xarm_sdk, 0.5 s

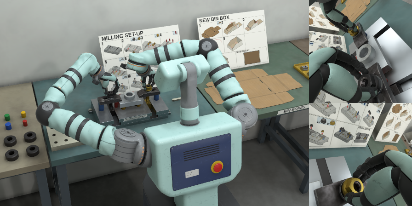R 543 -1 135, 0 0 -100, 53 -85 1, 27, tips 12 18 105, 20 57 105, 5 58 106. L 543 175 134, 0 0 -100, -21 98 0, 25, tips 17 -20 105, 20 -56 105, 5 -58 106. Base. Camera -824 523 1135, 74 -30 -60, -35 -94 4
right.set_servo_cartesian([543.2, -0.9, 134.6, 179.7, -0.1, 32.2])
right.set_gripper_position(283)
right.move_thumb(12.4, 18.0, 104.7)
right.move_index(20.1, 56.7, 105.2)
right.move_middle(4.9, 58.1, 105.7)
left.set_servo_cartesian([542.9, 174.9, 133.9, 180.0, -0.1, -167.8])
left.set_gripper_position(265)
left.move_thumb(16.7, -19.6, 104.9)
left.move_index(20.3, -56.3, 105.2)
left.move_middle(5.2, -58.4, 105.5)
base.move(0.0, 0.0, 0.0)

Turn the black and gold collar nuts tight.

right.set_servo_cartesian([543.1, -0.7, 133.9, 179.7, 0.3, 88.8])
right.set_gripper_position(386)
right.move_thumb(12.5, 13.6, 104.8)
right.move_index(20.1, 63.5, 105.3)
right.move_middle(4.9, 64.1, 105.7)
left.set_servo_cartesian([543.9, 174.8, 133.5, 179.6, -0.1, -111.5])
left.set_gripper_position(407)
left.move_thumb(13.1, -13.0, 104.0)
left.move_index(20.0, -64.9, 105.2)
left.move_middle(5.2, -63.9, 105.5)
base.move(-0.2, -0.1, 0.0)
